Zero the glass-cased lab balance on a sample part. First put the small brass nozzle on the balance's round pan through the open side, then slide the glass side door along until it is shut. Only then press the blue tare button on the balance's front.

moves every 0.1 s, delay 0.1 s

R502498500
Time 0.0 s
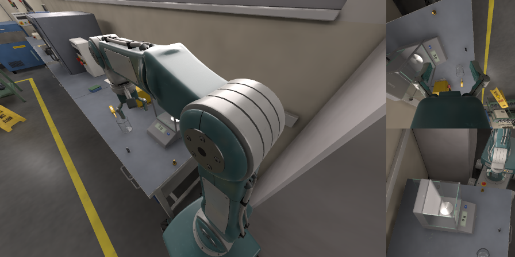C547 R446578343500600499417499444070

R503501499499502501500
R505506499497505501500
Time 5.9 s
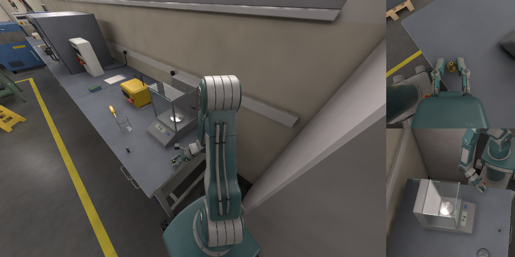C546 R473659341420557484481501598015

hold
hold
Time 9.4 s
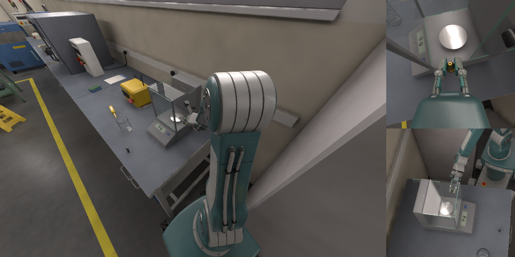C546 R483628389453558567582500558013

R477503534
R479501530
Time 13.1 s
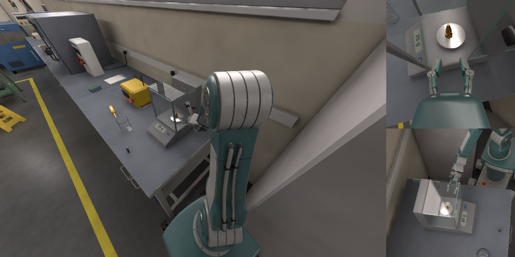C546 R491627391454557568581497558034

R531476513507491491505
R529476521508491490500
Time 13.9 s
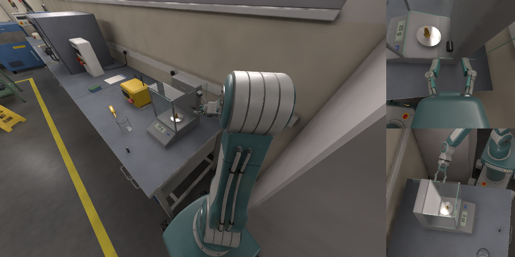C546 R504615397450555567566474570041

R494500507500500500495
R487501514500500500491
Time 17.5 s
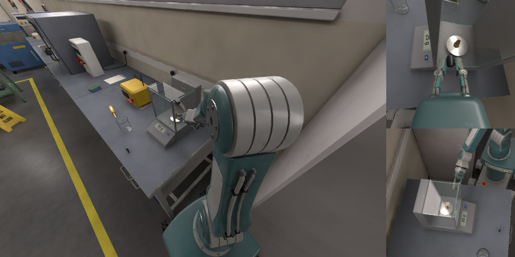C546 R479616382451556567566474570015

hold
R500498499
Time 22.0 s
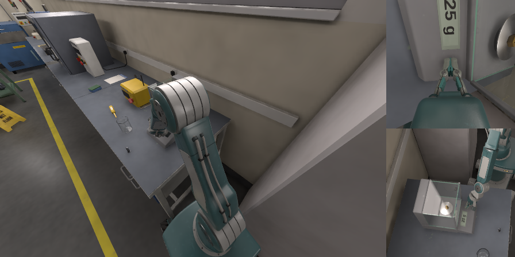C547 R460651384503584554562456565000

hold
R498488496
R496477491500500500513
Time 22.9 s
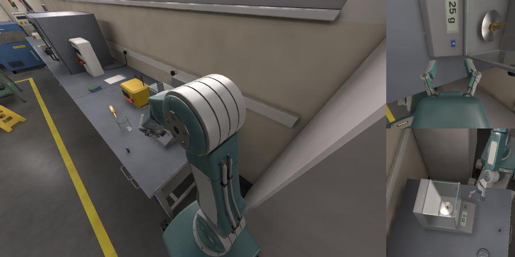C546 R459627368504584554562456565059

R504480480
R502487487
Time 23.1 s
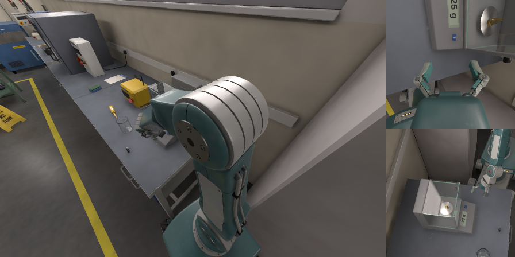C546 R460621362503584553562456565069

R502494494
hold
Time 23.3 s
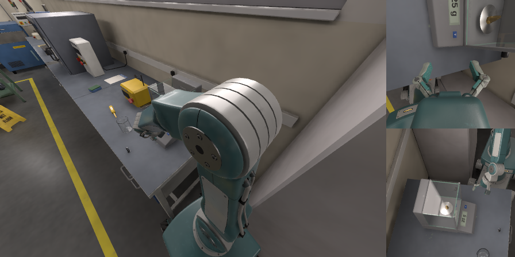C546 R460620360504585553562456565069

hold
hold
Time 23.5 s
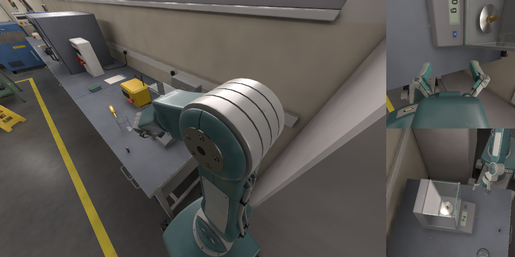C547 R459623360503585553562456566069

hold
hold
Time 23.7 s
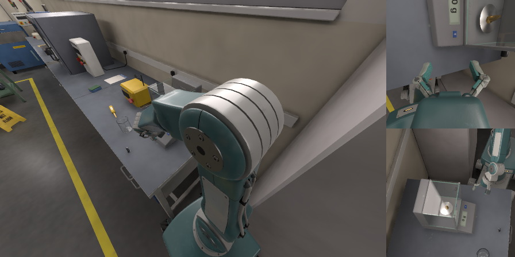C547 R459623360503585553562456566069

hold
hold
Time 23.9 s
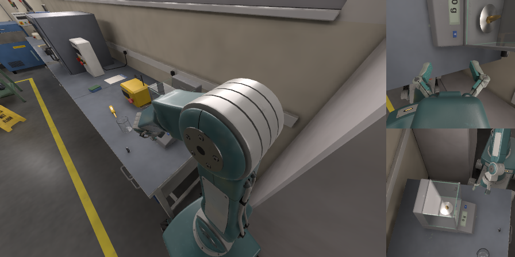C546 R465618360503585553562456566069

hold
hold
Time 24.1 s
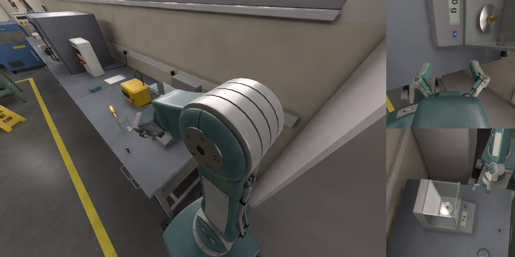C546 R465618360503585553562456566069

done
